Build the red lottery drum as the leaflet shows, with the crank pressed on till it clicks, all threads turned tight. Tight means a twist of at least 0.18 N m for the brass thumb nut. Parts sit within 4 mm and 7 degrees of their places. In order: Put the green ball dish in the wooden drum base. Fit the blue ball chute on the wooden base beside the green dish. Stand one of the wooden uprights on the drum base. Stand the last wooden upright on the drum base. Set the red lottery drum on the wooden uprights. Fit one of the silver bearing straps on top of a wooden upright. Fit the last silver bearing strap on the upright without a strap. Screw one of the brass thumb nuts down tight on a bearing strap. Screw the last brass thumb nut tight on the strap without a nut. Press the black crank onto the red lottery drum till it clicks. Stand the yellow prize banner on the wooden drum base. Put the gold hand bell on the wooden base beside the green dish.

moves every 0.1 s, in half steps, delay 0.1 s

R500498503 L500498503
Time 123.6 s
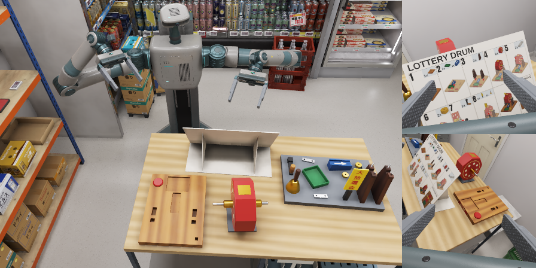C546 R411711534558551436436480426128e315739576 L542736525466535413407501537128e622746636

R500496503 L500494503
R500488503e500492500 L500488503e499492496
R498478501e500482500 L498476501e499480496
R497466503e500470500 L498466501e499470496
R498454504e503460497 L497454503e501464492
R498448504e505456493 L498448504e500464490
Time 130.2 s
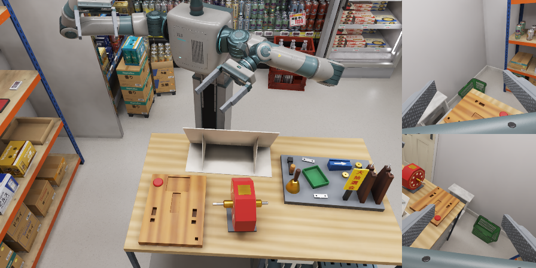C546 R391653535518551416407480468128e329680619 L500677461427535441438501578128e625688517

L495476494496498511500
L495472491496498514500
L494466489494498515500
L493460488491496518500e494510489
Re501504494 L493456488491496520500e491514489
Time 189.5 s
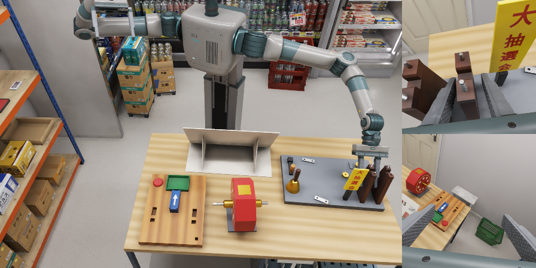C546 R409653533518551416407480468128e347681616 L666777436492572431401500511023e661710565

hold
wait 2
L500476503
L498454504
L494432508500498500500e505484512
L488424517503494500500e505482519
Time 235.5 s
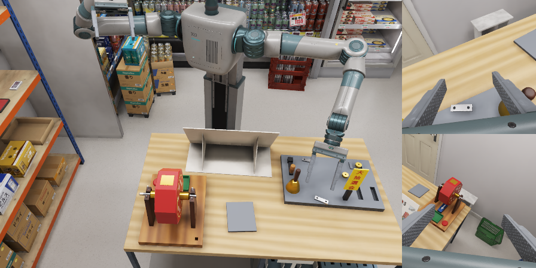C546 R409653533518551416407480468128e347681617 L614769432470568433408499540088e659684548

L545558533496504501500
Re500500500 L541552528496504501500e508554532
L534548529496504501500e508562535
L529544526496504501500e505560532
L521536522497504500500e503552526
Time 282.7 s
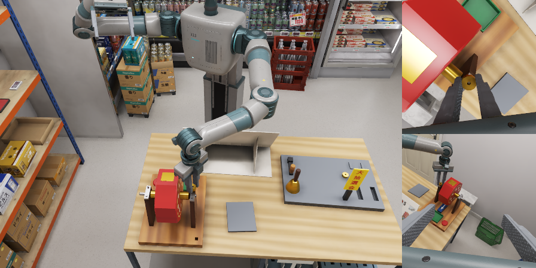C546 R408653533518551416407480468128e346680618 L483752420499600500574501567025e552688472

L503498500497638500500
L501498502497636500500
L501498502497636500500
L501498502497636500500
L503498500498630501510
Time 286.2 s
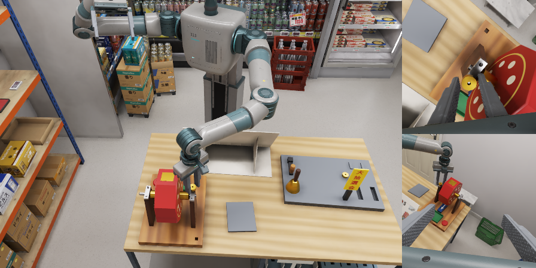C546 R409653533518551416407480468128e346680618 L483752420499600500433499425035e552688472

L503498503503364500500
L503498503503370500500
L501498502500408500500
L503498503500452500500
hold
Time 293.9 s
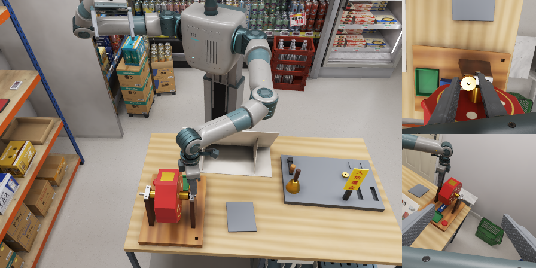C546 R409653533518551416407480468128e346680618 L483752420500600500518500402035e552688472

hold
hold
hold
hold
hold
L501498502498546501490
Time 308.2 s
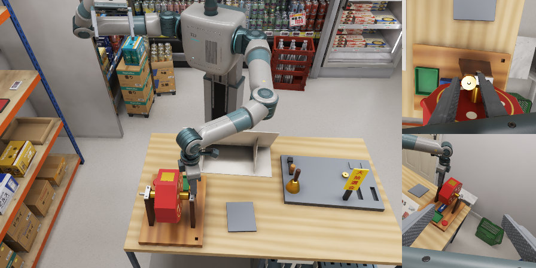C546 R409653533518551416407480468128e346680618 L483752420499600500519500402034e552689472

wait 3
L503498500500500500490
hold
hold
L503498503500546500500
L503498503498592501500
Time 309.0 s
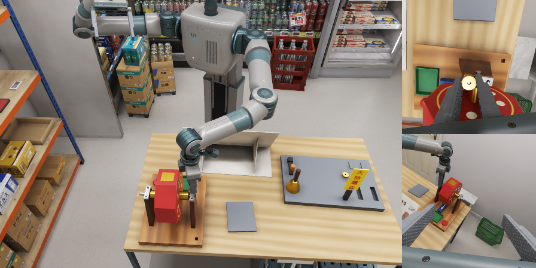C546 R408653533518551416407480468128e346680618 L483752420499600500514500401025e552689472

L503498503498626501500
L501498502497634500500
L501498502497636500500
L501498502497638500500
L503498503498638501500e493496501
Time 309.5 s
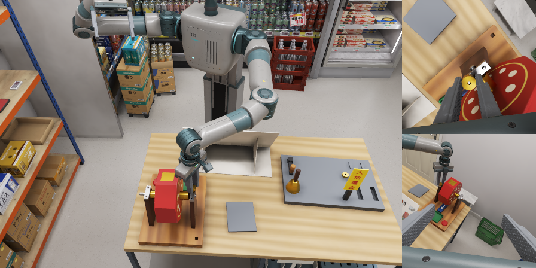C546 R409653533518551416407480468128e346680618 L483752420499600500426500433025e552689472

L503498503498638501500
L503498503498638501500
L503498503499638498500
L503498503499638498500
L503498503499638498500
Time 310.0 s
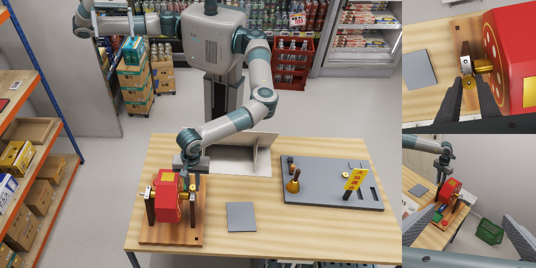C546 R408653533518551416407480468128e346680618 L483752420499600500404499529025e552688472

L503498503500638500500
L503498503500638500500
L503498503497638500500
L503496503497634500500
L504496502497614500500
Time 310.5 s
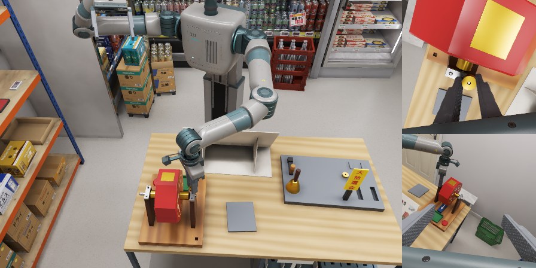C546 R408653533518551416407480468128e346680618 L483752420499600500466500594025e552688472

L504496502500590500500
L504496502500572500500
L503498503500484500500
hold
hold
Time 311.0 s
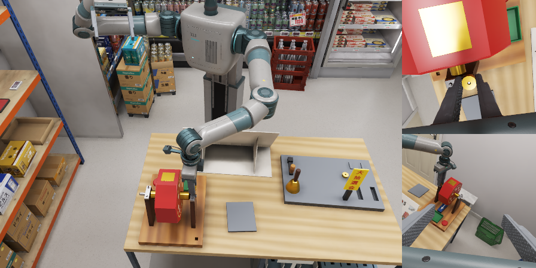C546 R408653533518551416407480468128e346680618 L483752420499600500507500600025e552688472

hold
hold
L503498503500516500500
L503498503500532500500
L503498503500532500500
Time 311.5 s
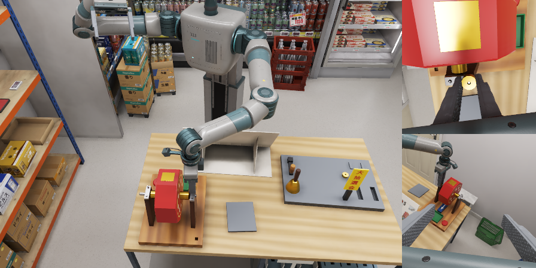C546 R408653533518551416407480468128e346680618 L483752420499600500502500600025e552688472

L503498503500522500500
hold
hold
hold
L503498503500504500516
hold
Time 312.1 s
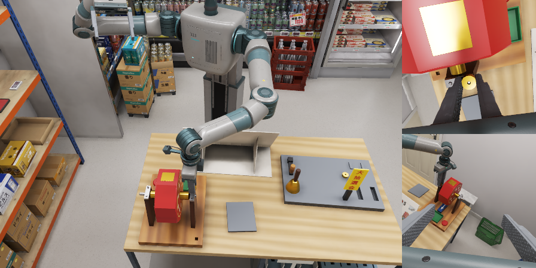C546 R408653533518551416407480468128e346680618 L483752420499600500513500599025e552688472

hold
hold
hold
hold
L501476502
L501452502
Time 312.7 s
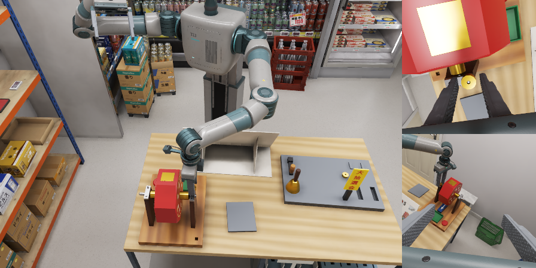C546 R408653533518551416407480468128e346680618 L483752420499600500514500599041e552688472

L501418502
L503396503
L503378503
L503374503
L503384503
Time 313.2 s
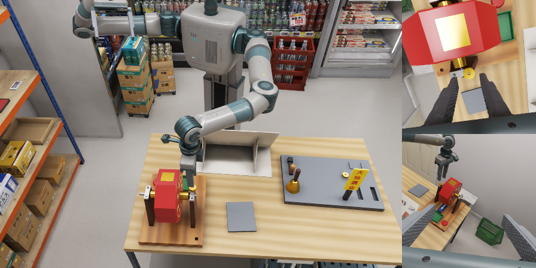C546 R409653533518551416407480468128e346680618 L483733420499600500514500599041e550676473

L503398503
L503420503
L504438502
L501464502
L503482503
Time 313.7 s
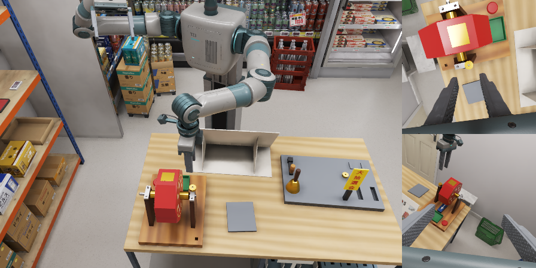C546 R408653533518551416407480468128e346680618 L483715420499600500514500599041e547668475

hold
hold
hold
B500499499
B503495489
B507486472
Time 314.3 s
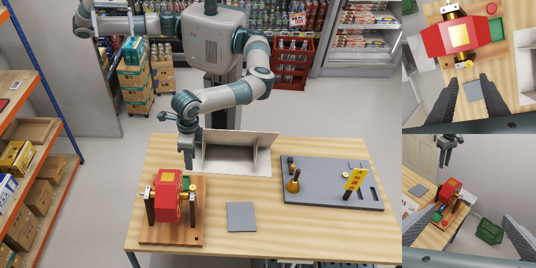C546 R408653533517551416407480469128e346680620 L483713420499600500515500599041e544667475

B510477455
B512471446
B513471446
B511476454
B507485471
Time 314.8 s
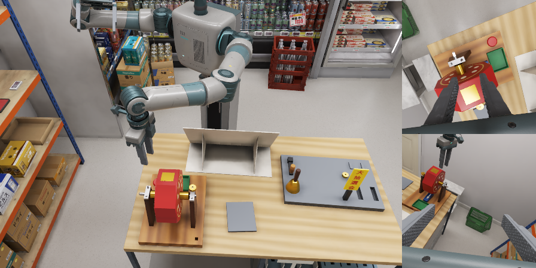C546 R382653552504551414403480483128e335680646 L438713429500600500530500595041e509667473

hold
hold
hold
hold
hold
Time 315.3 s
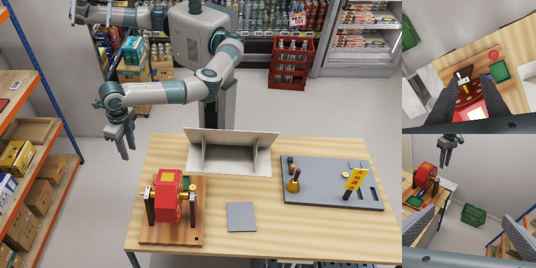C546 R378652558500551414403479488128e332679654 L428713432499600500534500594041e499667473

hold
hold
hold
hold
hold
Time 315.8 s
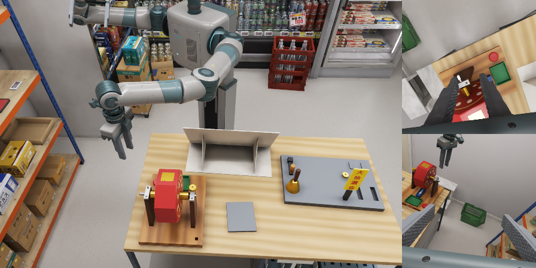C546 R375653559500551414403480488128e332680655 L425713433500600500535500594041e498667474

hold
hold
L524504507500494500516
L549512509500488503500
L584522511500480503500
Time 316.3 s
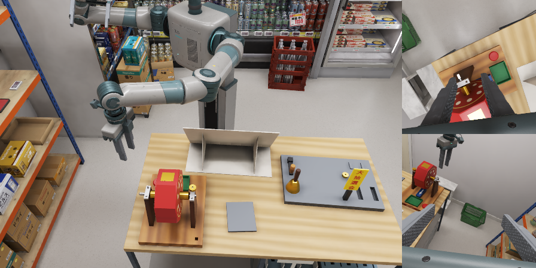C546 R375653559500551414403480488128e332680655 L426713433499600500534500594057e499667473

L608528512501474504500
L626534515501468504500
L632536516501466504500
L632536519503464503500
L633536520503464503500
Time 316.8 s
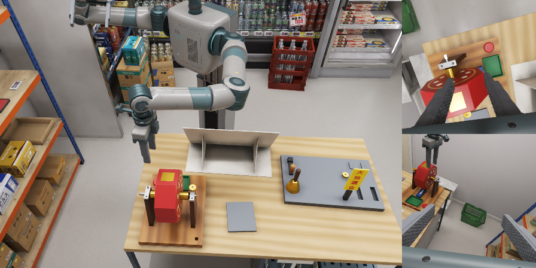C546 R376653559500551414403480488128e332680655 L448719435497600499515502599057e527673467

L633538520503464503500
L633536520501466504500
L633536520501466504500
L633534520500466503500
L633534520500464503500
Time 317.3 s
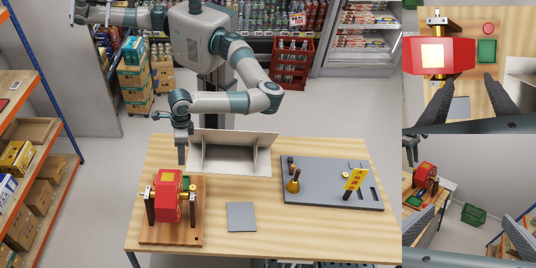C546 R376653558500551414403480488128e332680655 L476727439494600498489501599057e558680470

L633534523500464503500
L633534523501464504500
L631532524500464503500
L633532523500464503500
L631530524500464503500
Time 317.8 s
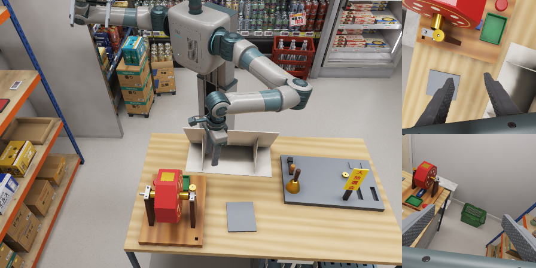C546 R376653558500551414403480488128e332680655 L505735443492600495462501593057e586686482

L632530526500464503500
L632530526498464504500
L632530526497464503500
L632530526497462503500e587506597
L631530527497462503500e578508599
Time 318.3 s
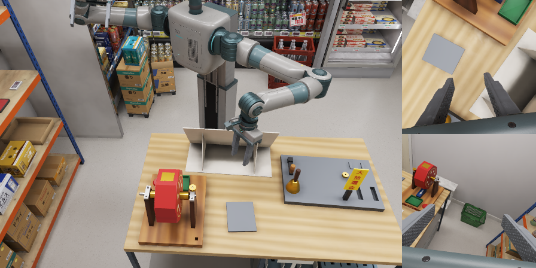C546 R376653558500551414403480488128e332680655 L536743448491599491436501577057e613687506

L632530526498462501500e571508599
L632532526498462501500e564504600
L632534526500462503500e557502598
L631534524500462503500e551502593
L628534524501462502500e541502585
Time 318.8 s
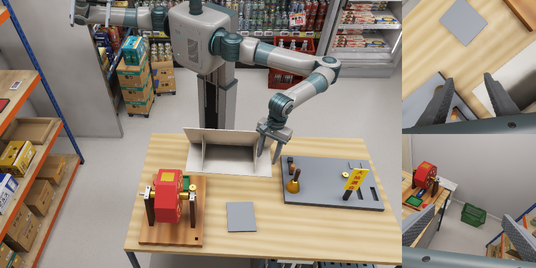C546 R376653558500551414403480488128e332680655 L562750453492599488419500558057e625689524

L619532522502466499500e533502571
L606530519502470499500e524502558
L594528516502472499500e519502549
L588526516503474500500e513506544
L587526514503474500500
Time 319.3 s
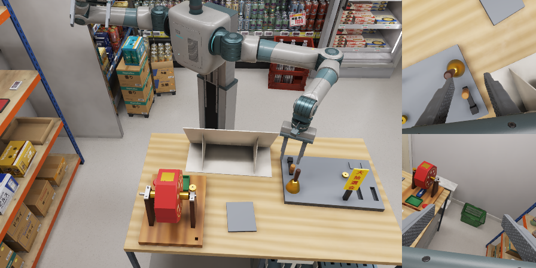C546 R376653558500551414403480488128e332680655 L587757457494599487407499536057e632689540

L587526514503474500500
L587528514503474500500
L585526513504472499500
L587528514504472499500
L585528513504474499500e503508516
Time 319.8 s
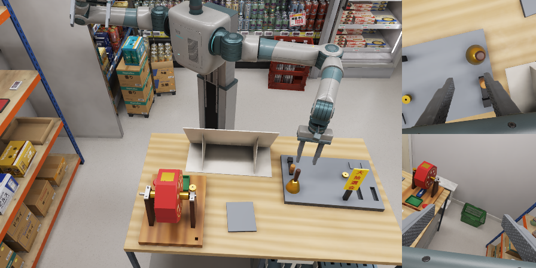C546 R376653558500551414403480488128e332680655 L606764459496599489401497517057e634689548

L585528513504474499500
L585528513504474499500
L585530513504472499500
L585530513506472498500
L583530512506472498500e499510498
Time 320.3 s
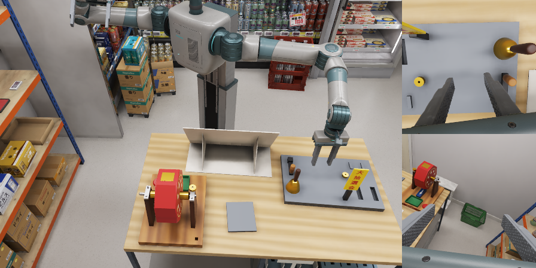C546 R376653558500551414403480488128e332680655 L624770461497600492400497497057e635690550

L583530512506474498500
L584530511504474499500
L585530513504474499500
L585530513504472499500
L583530512506474498500
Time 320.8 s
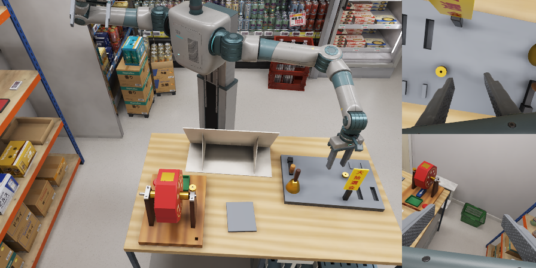C546 R376653558500551414403480488128e332680655 L643778463499600496403498477057e635692549

L570524510506476498500
L556518508503482497500e493512479
L535510508502488499500e497512490
hold
hold
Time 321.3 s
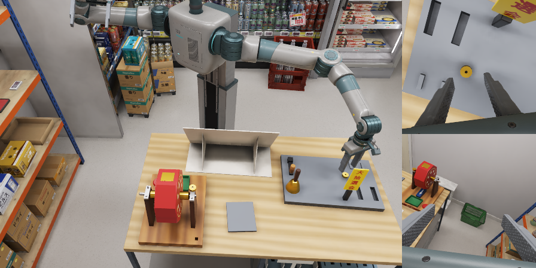C546 R376653558500551414403480488128e332681655 L657783465499600500408499461057e633695544

hold
hold
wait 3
L498498504
hold
hold
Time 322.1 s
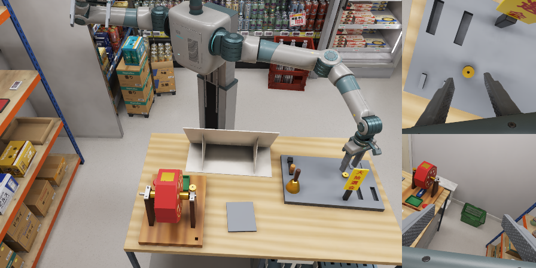C546 R376653558500551414403480488128e332680655 L657783465500600500408500460057e633695544

hold
L502516499500504500500
L503536497500506500500
L503552495500506500500
L505554496499504498500
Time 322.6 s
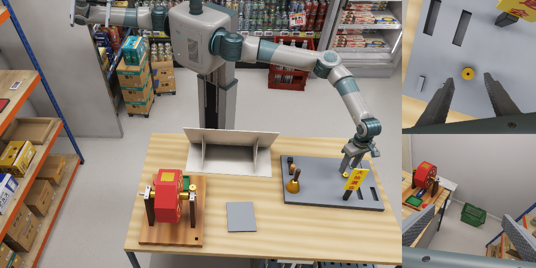C546 R376653558500551414403480488128e332680655 L658787465500600500407500463057e633696543

L502548499499504498500
L501538502e495524488
L500524503
hold
hold
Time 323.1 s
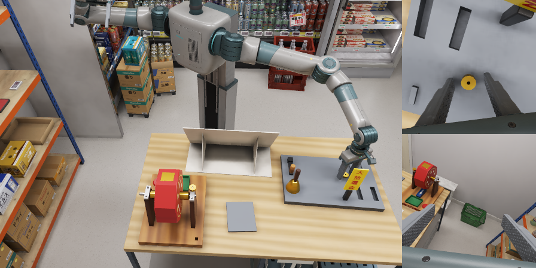C546 R376653558500551414403480488128e332680655 L658797464500600500407500464057e632700540

hold
L498496501500500500460
L498496501500500500460
L500496503500500500460
L500498503500500500474
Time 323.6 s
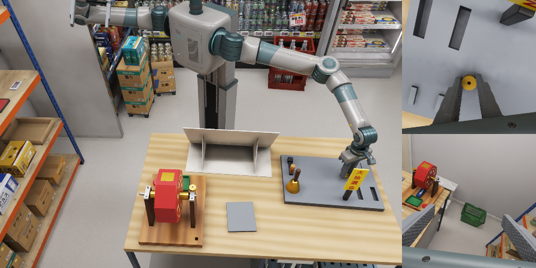C546 R376653558500551414403480488128e332680655 L658797464500600500407500464025e632701540

hold
hold
L498476501
L494452499
L484424493497498500500
L466412484496496498500e507464515
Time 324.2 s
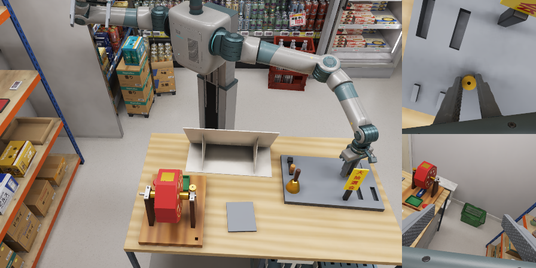C546 R376653558500551414403480488128e332680655 L657791463500600500407500464025e632697541

L439416467495492497500e503470510
L415428453493490495500e499476493
L396446443492488496500e495482478
L390456438491488495500e491486471
L385462436489486496500e488488460
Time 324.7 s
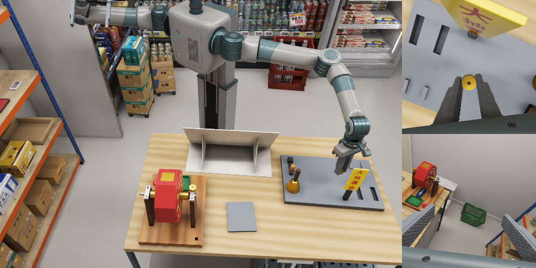C546 R376653558500551414403480488128e332680655 L639776453504600495410501457025e632692540

L385462436489486496500e484492456
L387462438489486496500e481494448
L385460439491488495500e477492444
L384460440491486495500e473494439
L383460443492486496500e469494434
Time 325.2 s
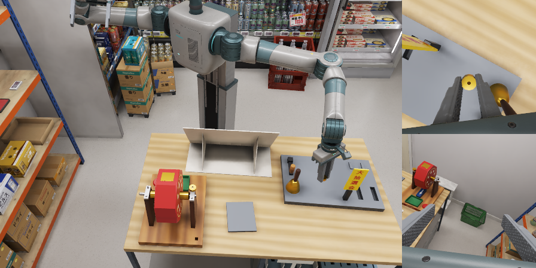C546 R376653558500551414403480488128e332680655 L617769441509599488414502449025e629690532

L383458449493484498500e465500433
L381456453493484498500
L379454460494484499500
L376452465496482501500
L376452472498480501500
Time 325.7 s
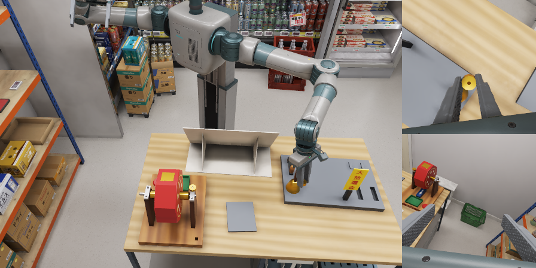C546 R376653558500551414403480488128e332680655 L592761429512598485421500439025e622690518

L374450476500480503500
L374448482500480503500
L373446488499480506500
L374446495502478506500
L373446500504478507500
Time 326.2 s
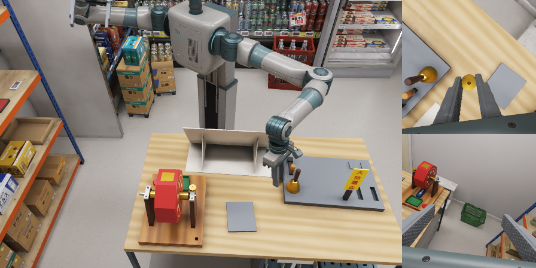C546 R376653558500551414403480488128e332680655 L564750424512598486431498428025e610688502

L373444506505476509500
L374442510506476511500
L374442513507476512500e427480443
L373442516507476512500e424478446
L373440519507474512500e425476450
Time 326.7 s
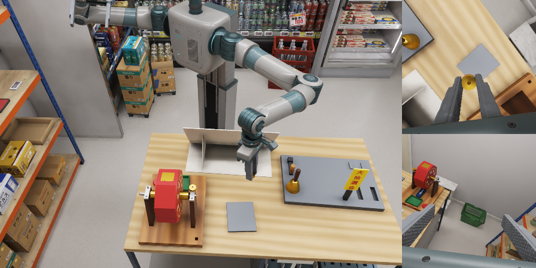C546 R376653558500551414403480488128e332680655 L534737425506600493447497415025e593685486

L374440520507474512500e421478451
L373440519507474512500e418476454
L373442519507476512500e415476456
L372442515506476511500e409472458
L374440510505474509500
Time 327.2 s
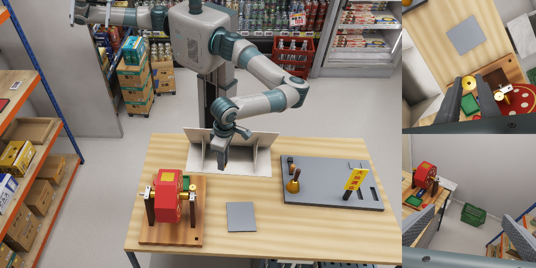C546 R376653558500551414403480488128e332680655 L509726429499600498463498407025e579681478

L374440508504472507500
L374440505502472506500
L376440501503472503500
L377438498501472502500e380444480
L378440494502472499500e375432489
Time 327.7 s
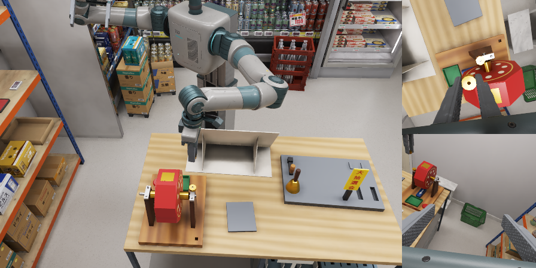C546 R376653558500551414403480488128e332680655 L482714429495600501482500402025e557674471

L380440490499470498500e371424497
L378444487499470498500e358434503
L378452484497468497500
L382476483498470494500
L394502484498472494500
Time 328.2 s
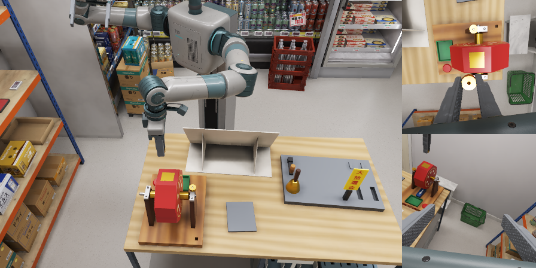C546 R376653559500551414403480488128e332680655 L453702426498600501507501400025e523659471

L415534487499478496500
L438556491499484498500
L462572495499490498500
L480582498497494500500
L492586499
